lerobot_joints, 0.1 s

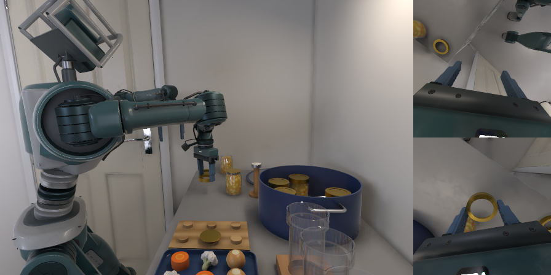R joints 93 8 -106 80 -84 75 -118, 473 15 74, 0 0 -100, -16 99 0, 65. L joints 103 56 -92 114 -79 95 -33, 405 227 213, -1 -1 -100, -100 3 1, 90. Torso joints 414. Base. Camera 59 -831 392, 44 88 -17, 89 -45 -4
{"right_j1.pos": 92.9, "right_j2.pos": 7.9, "right_j3.pos": -106.5, "right_j4.pos": 80.1, "right_j5.pos": -84.3, "right_j6.pos": 74.7, "right_j7.pos": -118.3, "right_grip.pos": 59, "left_j1.pos": 103.1, "left_j2.pos": 56.0, "left_j3.pos": -92.0, "left_j4.pos": 114.3, "left_j5.pos": -78.8, "left_j6.pos": 94.7, "left_j7.pos": -33.1, "left_grip.pos": 81, "t1.pos": 413.9, "forward.pos": 0.0, "left.pos": 0.0, "turn_left.pos": 0.0}

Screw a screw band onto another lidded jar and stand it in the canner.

{"right_j1.pos": 96.9, "right_j2.pos": 8.8, "right_j3.pos": -103.1, "right_j4.pos": 77.0, "right_j5.pos": -80.5, "right_j6.pos": 80.0, "right_j7.pos": -123.8, "right_grip.pos": 51, "left_j1.pos": 103.1, "left_j2.pos": 55.9, "left_j3.pos": -92.1, "left_j4.pos": 114.2, "left_j5.pos": -78.8, "left_j6.pos": 94.7, "left_j7.pos": -33.1, "left_grip.pos": 81, "t1.pos": 413.9, "forward.pos": 0.0, "left.pos": 0.0, "turn_left.pos": 0.0}
